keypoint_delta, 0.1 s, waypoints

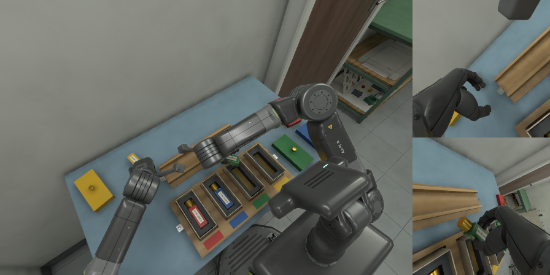R 69 679 351, 26 96 -8, 29 0 96, 27, tips 14 27 124, 24 69 125, 6 69 125, -10 43 56, -22 42 51. L -193 668 266, 0 100 0, 43 0 -90, 43, tips 15 -18 124, 24 -76 125, 6 -76 125, -10 -40 66, -21 -39 60. Base. Camera 1586, -1 84 54, 100 1 0

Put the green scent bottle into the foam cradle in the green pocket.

R519500490497500506499500474t502515496i499493498m500492498r500500500l501500500 L482500514511501500488501497t500500500i500500500m500500500r500500499l500500500 B500500500
